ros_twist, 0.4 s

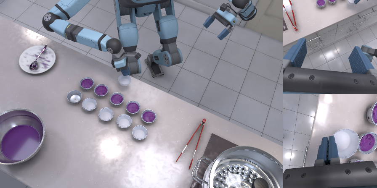R 573 -335 80, 38 26 -89, 90 -33 29, 1. L 616 80 328, 27 -71 -65, -96 -22 -16, 94. Camera 1347 -576 1249, -46 20 -86, 31 95 6

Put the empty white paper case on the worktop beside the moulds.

right_twist: {linear: {x: 0.001, y: 0.004, z: -0.007}, angular: {x: -0.01, y: 0.03, z: 0.00}}
right_gripper: {position: 0.000}
left_twist: {linear: {x: 0.000, y: -0.005, z: -0.002}, angular: {x: 0.00, y: 0.00, z: 0.02}}
left_gripper: {position: 0.054}
